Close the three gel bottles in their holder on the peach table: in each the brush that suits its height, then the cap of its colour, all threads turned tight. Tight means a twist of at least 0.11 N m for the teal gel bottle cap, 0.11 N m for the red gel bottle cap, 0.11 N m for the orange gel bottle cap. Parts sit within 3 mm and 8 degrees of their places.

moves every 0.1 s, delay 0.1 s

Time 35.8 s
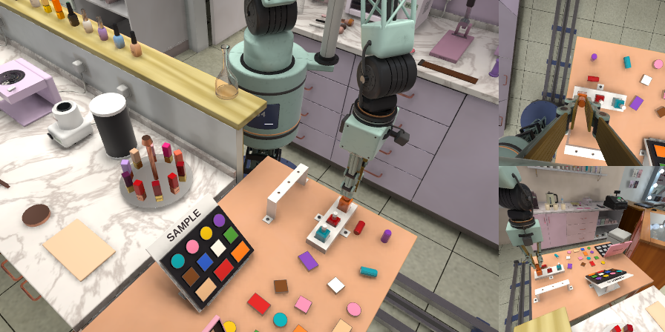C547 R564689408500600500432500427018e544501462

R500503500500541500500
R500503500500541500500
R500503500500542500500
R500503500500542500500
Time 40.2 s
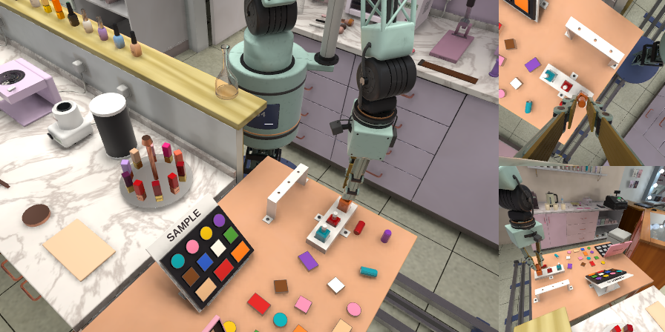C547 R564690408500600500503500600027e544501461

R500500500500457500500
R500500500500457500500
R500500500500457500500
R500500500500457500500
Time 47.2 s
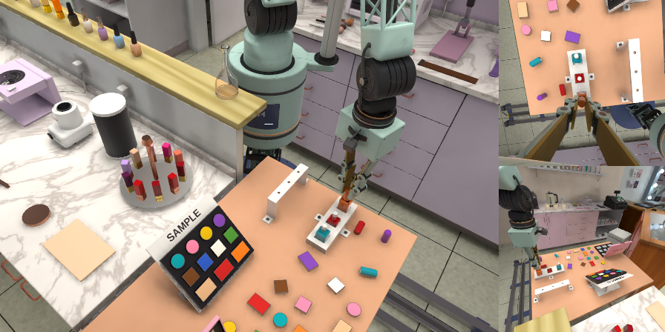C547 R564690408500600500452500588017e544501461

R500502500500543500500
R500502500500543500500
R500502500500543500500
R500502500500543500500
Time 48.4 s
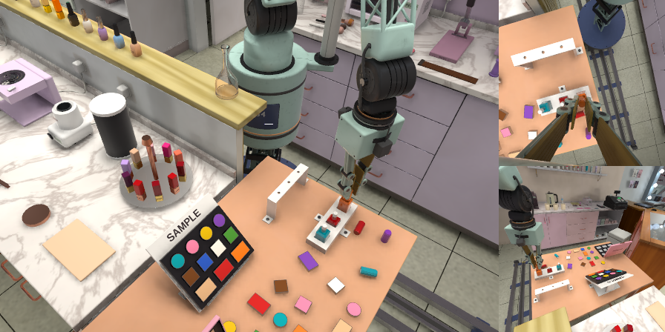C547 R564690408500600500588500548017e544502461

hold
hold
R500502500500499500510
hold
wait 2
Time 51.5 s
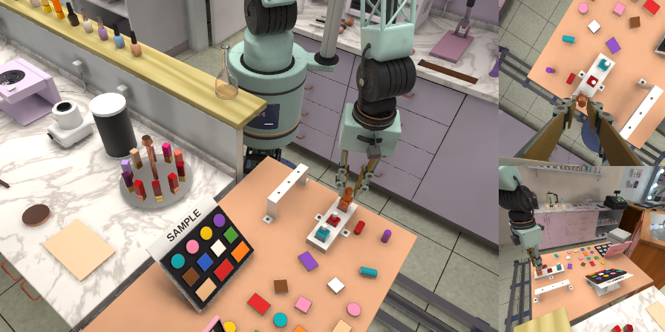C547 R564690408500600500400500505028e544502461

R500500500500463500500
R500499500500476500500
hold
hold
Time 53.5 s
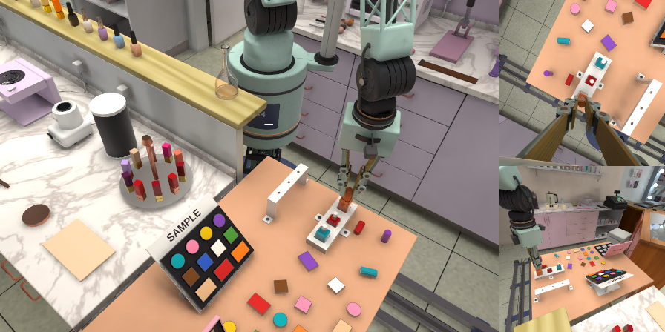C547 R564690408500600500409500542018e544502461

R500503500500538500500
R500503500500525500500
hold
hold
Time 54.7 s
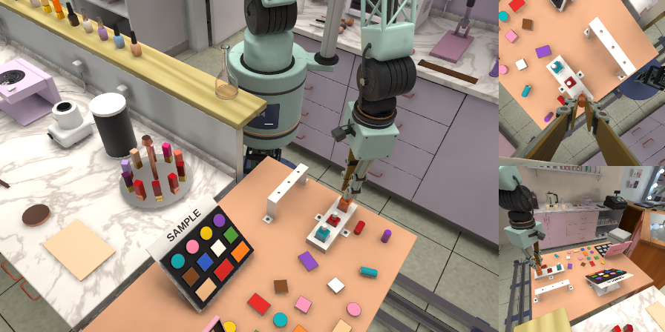C547 R564690408500600500503500600018e545502461

R501503500500541500500
R501503500500541500500
R500503500500542500500
R500503500500542499500
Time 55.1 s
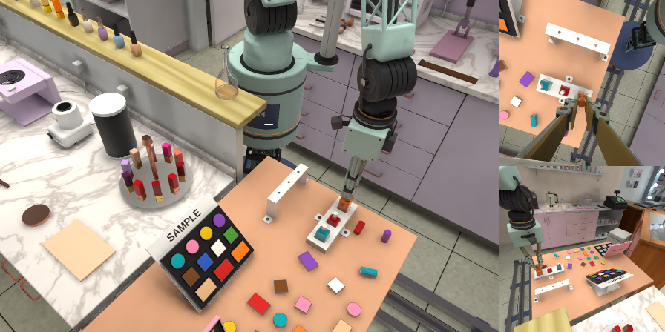C547 R564690408499600500557500582018e545502461

R500503500500539499500
R500503500500525500500
hold
R499503501500503500500
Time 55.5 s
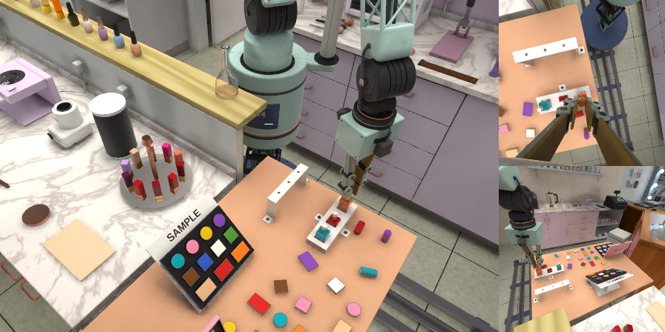C547 R564690408500600500586500550018e545502461

hold
hold
R500503501501501500510
hold
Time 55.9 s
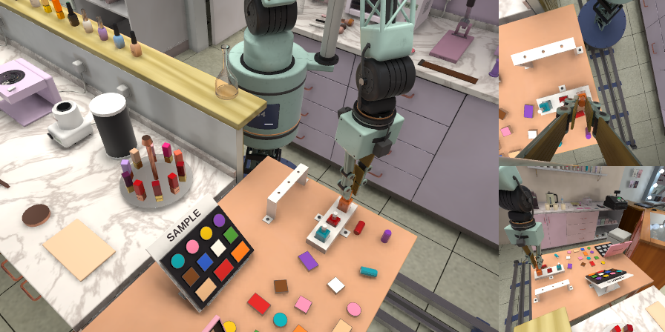C547 R564690408500600499587500549018e544502461

hold
R499503501500500500500
hold
hold
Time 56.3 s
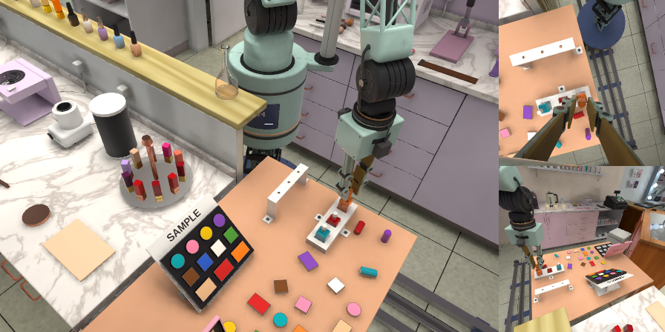C547 R564691408500600500587500549028e544502460

hold
hold
R500500500500483500500
R500500499500465500500
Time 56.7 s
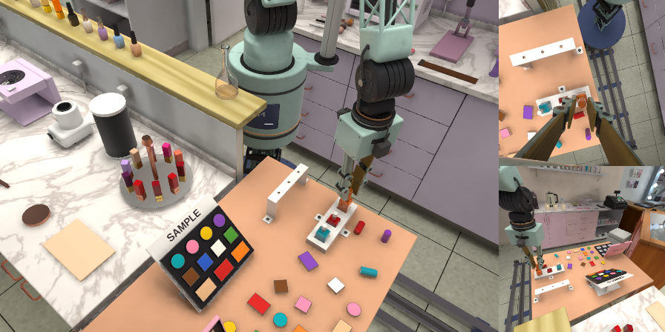C547 R564691408500600500583500556028e544502460

R500499500500457500500
R500499500500457500500
R500499500500457500500
R500500500500457500500
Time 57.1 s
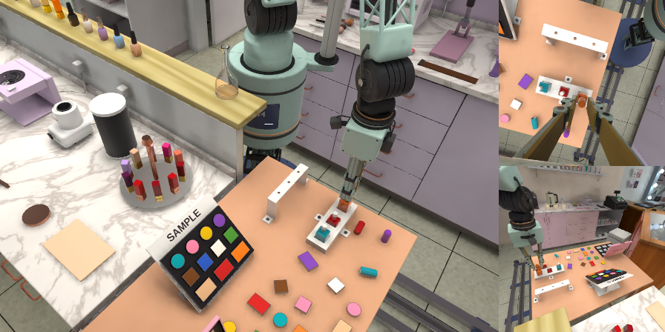C547 R564691408500600500534500594028e544502460

R500500500500457500500
R500500500500457500500
R500500500500457500500
R500500500500457500500
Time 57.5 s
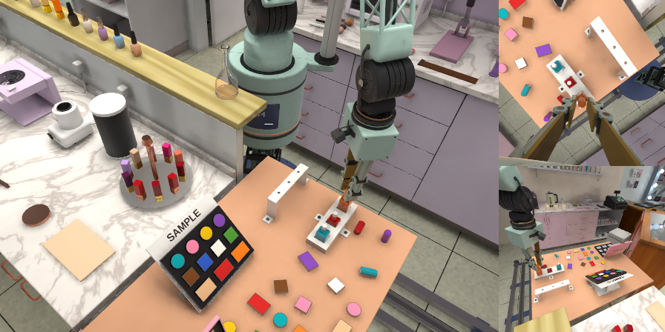C547 R564691408500600500472500596028e544502460

R500499500500457500500
R500499500500460500500
R500500500500475500500
R500500500500490500500
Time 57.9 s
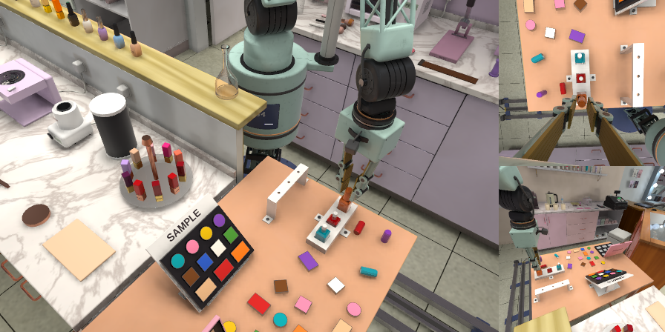C547 R564690408500600500427500569028e544502460

hold
hold
R500500500500501500486
hold
hold
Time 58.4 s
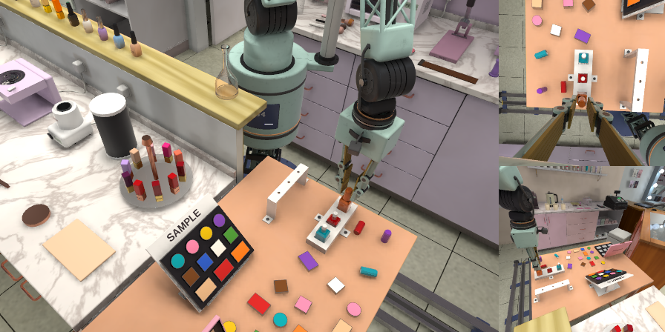C547 R564690408500600500426500568028e544502460

hold
hold
hold
hold
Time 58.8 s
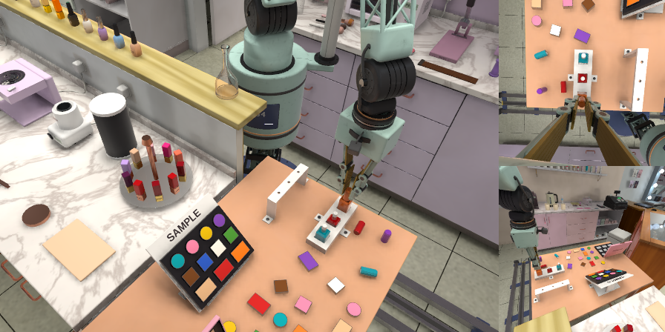C547 R564690408500600500427500568017e544502460

hold
R500501500499517500500
R500501500500535500500
R500502500500544500500
R500502500500545500500
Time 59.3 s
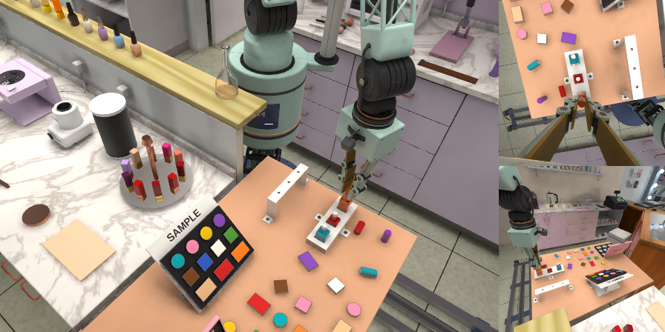C547 R564690408500600500457500590018e544502461

R500503500500545500500
R500503500500544500500
R501503500500544500500
R500504500500545500500
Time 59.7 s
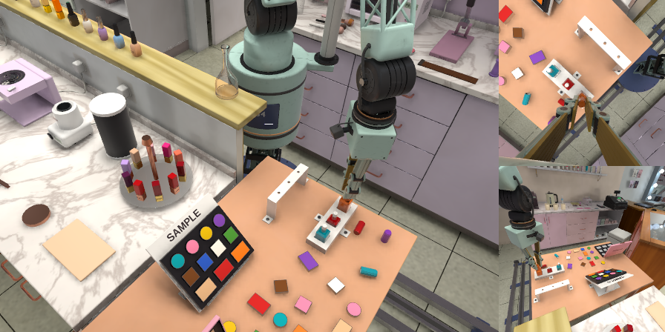C547 R564690408500600500519500598018e545502461

R500504500500545500500
R500504500500545500500
R500504500500545500500
R500504500500542500500
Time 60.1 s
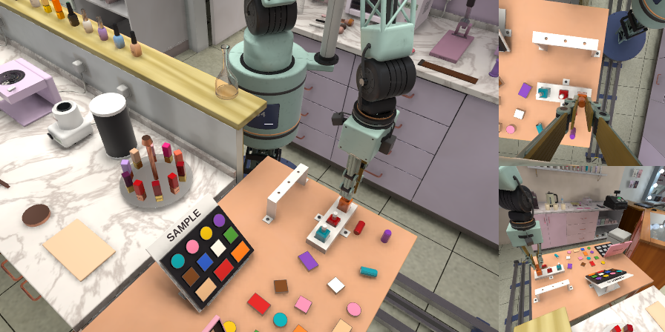C547 R564690408500600500573500568018e544502461

R501504499500527500500
hold
hold
hold
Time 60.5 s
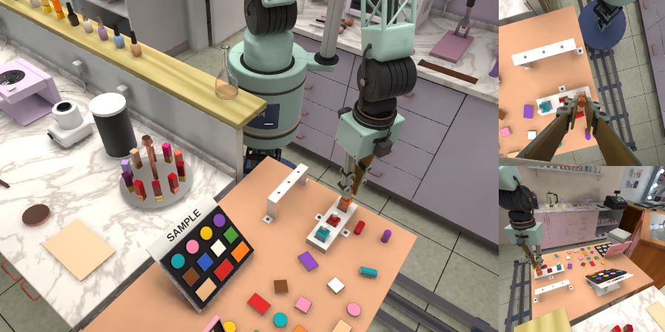C547 R564690408500600500587500550017e545502460

R500504500500501500510
hold
hold
hold
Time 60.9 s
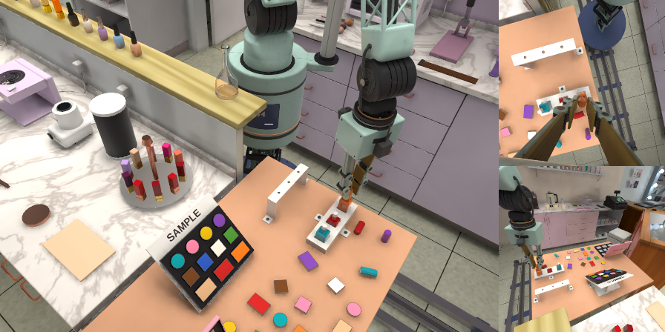C547 R564691408500600500587500549027e545502460

hold
hold
R500500499500483500500
R500500500500466500500
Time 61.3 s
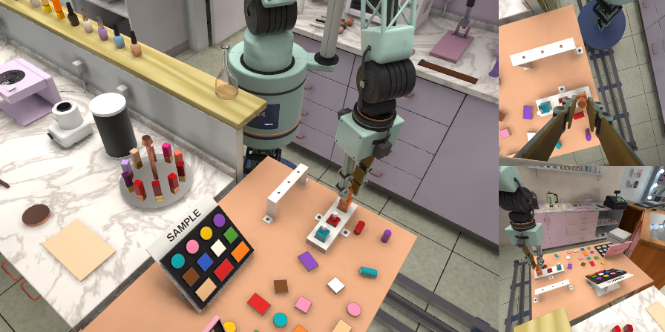C547 R564691408500600500583500556027e545502460

R500500500500457500500
R500500500500457500500
R500500500500457500500
R500500500500457500500
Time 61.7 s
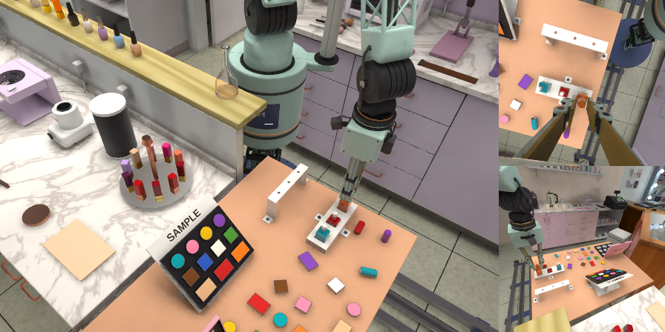C547 R564691408500600500534500594027e545502460

R500500500500457500500
R500500500500457500500
R500500500500457500500
R500499500500460500500
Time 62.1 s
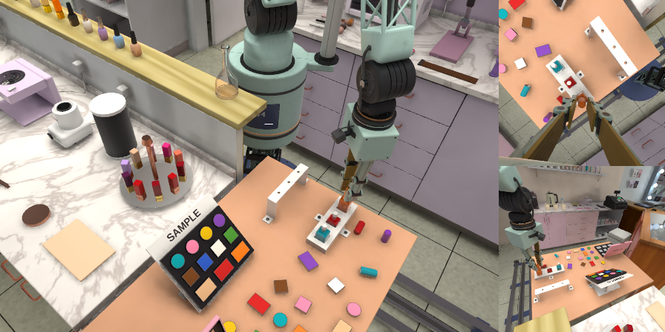C547 R564691408500600500472500596027e545502460

R500497500500474500500
R500493500500490500507
R500488500
R500484499501500499500
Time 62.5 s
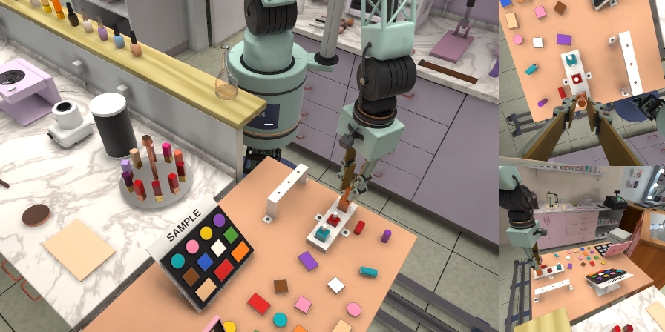C547 R564688408500600499451500587031e544501462

R501485492503497495500
R502488485506494491500
R502493478508492488500
R504496474509491487500
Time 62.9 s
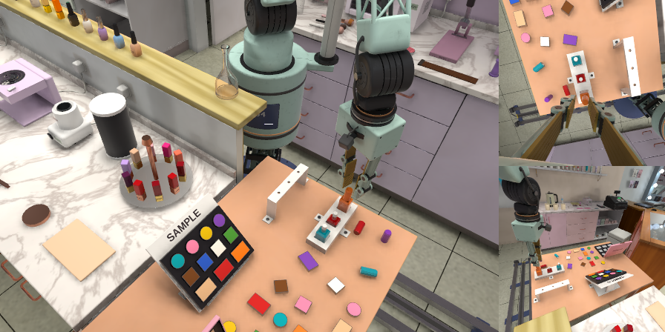C547 R565683403509599507444500583035e538501460

R504500472510491486500
R504503472510490486500
R503508474510490486500
R503514476511491486500
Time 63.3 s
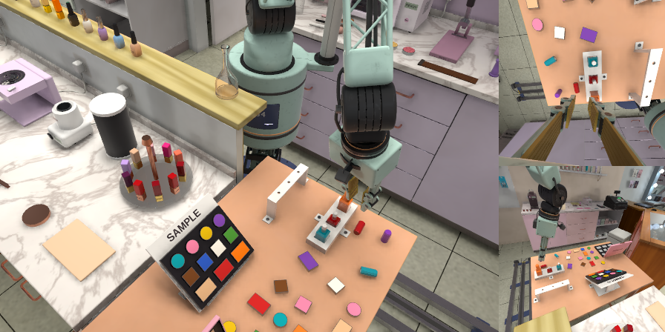C547 R566683392524594523433499574035e532511444

R502521480511491487500
R502525486511491487500
R502527492512491488500
R501529494512491488500
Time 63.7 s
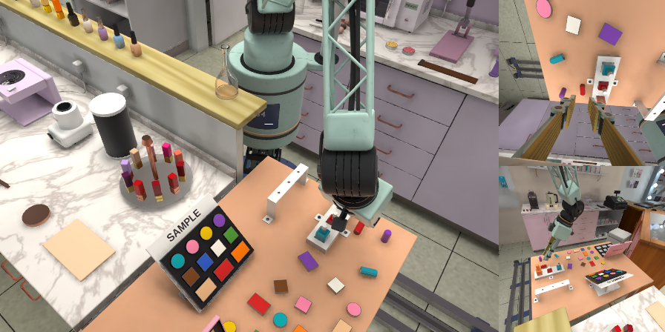C547 R567692386535583543423499564035e528531424

R500528496512491490500
R499525499511492491500
R500517500508495494500
R501509501
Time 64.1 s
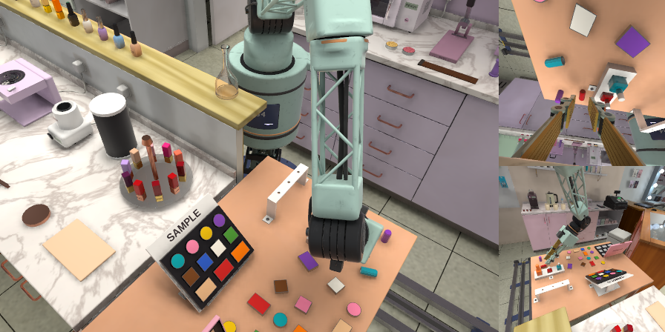C547 R567702385538571559416499554035e527551410

hold
hold
hold
R501503503
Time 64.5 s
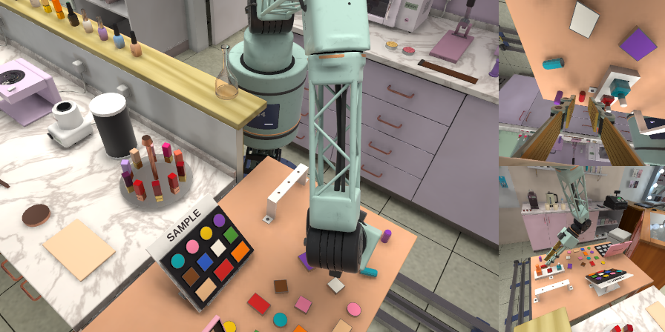C547 R567703385538571559416500554035e527552409

R504508506
R506512509500499500500
R507513510
R506511509
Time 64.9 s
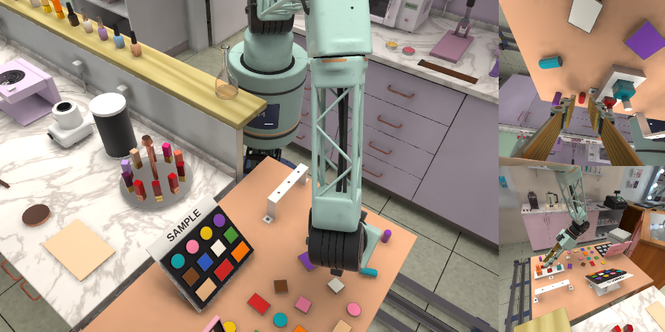C547 R569707388538571560416500554035e529553409

R504507507
R502504503
hold
R500501500
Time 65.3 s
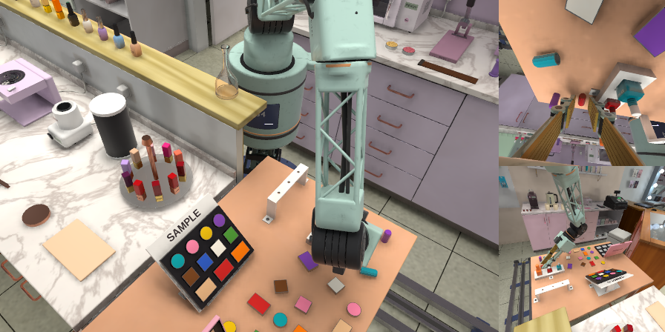C547 R571709390538571560416500554034e530554408

hold
R500501500499500500480
hold
hold
hold
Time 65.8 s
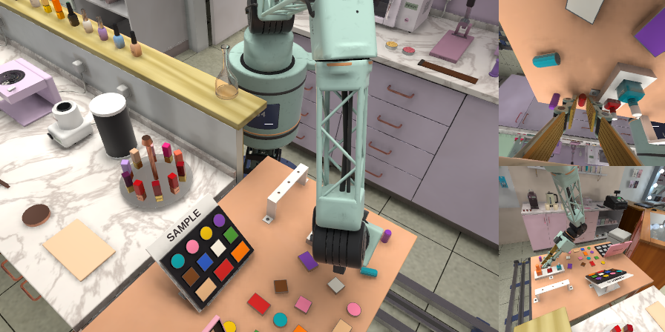C547 R571709390538571559416500554019e530553409

hold
hold
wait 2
R500496500
R500492500500499500500
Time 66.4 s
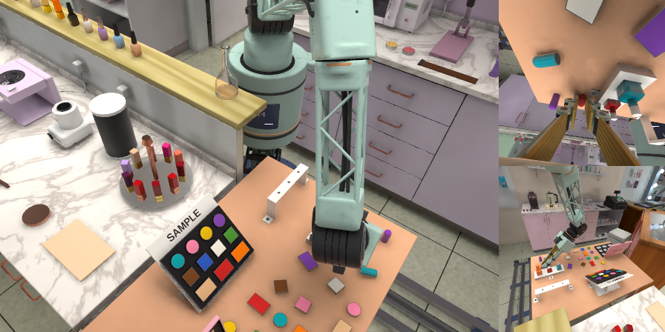C547 R571709390538571559416500554018e530553409

R499490500497493502500
R499492500493486504500
R500493501491482505500
R500493500490482505500
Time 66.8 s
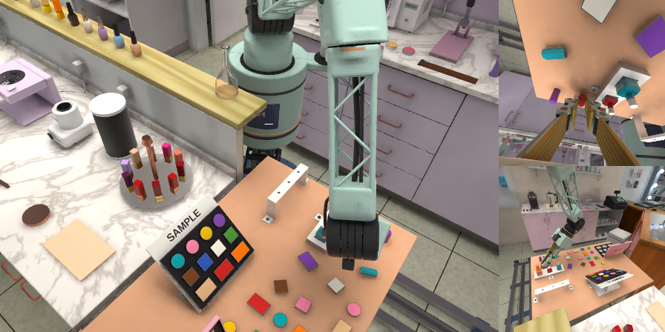C547 R570705390526577558408501540018e535547413

R500493500490482505500
R499493500490482504500
R499493500489482503500
R498493500489483503500
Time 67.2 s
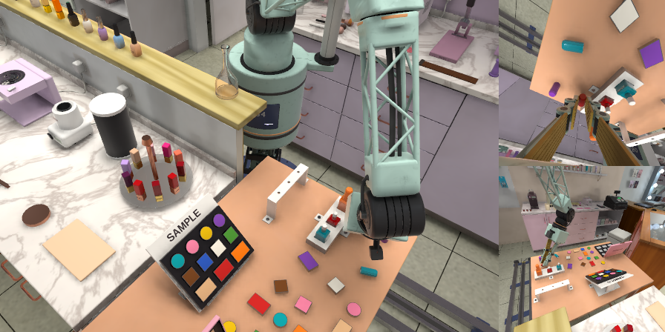C547 R570702390509586551401501516018e544539421

R499492500489483502500
R499493500489483501500
R498492500490482500500
R498493500489483500500
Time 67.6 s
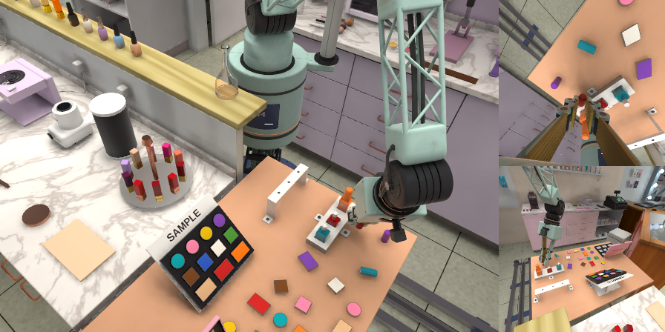C547 R569699390497592538400501491018e549530430

R498493500489483499500
R497493500490483499500
R497493500490483498500
R497493500490483497500
